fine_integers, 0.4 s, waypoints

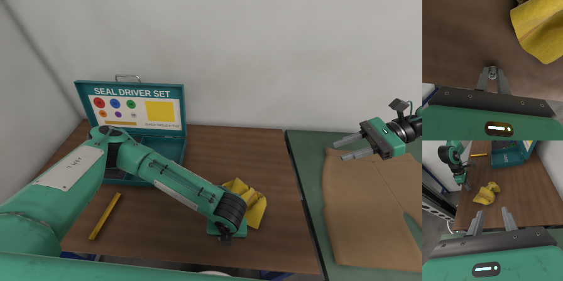R 516 -353 260, -8 82 -57, 100 9 0, 40. L 311 -23 27, 0 0 -100, 1 -100 0, 18. Base. Head 5 47. Camera 134 4 682, 68 6 -73, 9 -100 0
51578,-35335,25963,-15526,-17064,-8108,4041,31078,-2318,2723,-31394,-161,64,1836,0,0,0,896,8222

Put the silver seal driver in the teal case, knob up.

51581,-35329,25966,-15527,-17065,-8106,4041,31203,-2155,4885,-31416,-7,17,1,-12,11,1,915,8226
